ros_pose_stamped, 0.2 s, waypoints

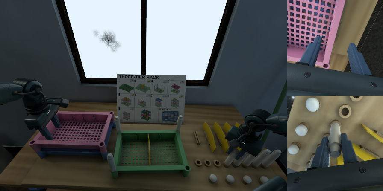R 270 -509 112, 0 0 -100, 93 36 0, 22. L 581 175 215, 0 0 -100, -92 39 0, 50. Base. Head -22 37. Camera 110 -32 665, 75 -29 -60, -37 -93 0
right_pose: {position: {x: 0.2696, y: -0.5090, z: 0.1122}, orientation: {x: -0.567, y: -0.824, z: -0.002, w: 0.000}}
right_gripper: {position: 0.0224}
left_pose: {position: {x: 0.5813, y: 0.1746, z: 0.2148}, orientation: {x: -0.554, y: 0.833, z: -0.001, w: 0.001}}
left_gripper: {position: 0.0504}
base: {forward: 0.0000, left: 0.0000, turn_left: 0.000}
head: {pan: -0.376, tilt: 0.640}

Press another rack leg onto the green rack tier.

right_gripper: {position: 0.0000}
left_pose: {position: {x: 0.5814, y: 0.1747, z: 0.2148}, orientation: {x: -0.554, y: 0.833, z: -0.001, w: 0.001}}
base: {forward: 0.0002, left: 0.0000, turn_left: 0.001}
